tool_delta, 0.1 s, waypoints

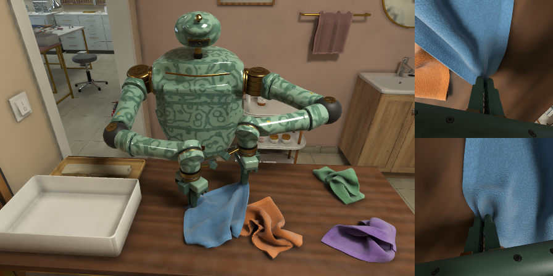R -53 670 683, 0 100 1, 72 0 -70, 4. L 132 630 759, 0 100 0, -21 0 98, 4. Base. Camera 686, 0 51 86, 100 0 0

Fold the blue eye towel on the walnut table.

R501494475500500511499 L505498485500500500499 B500500500
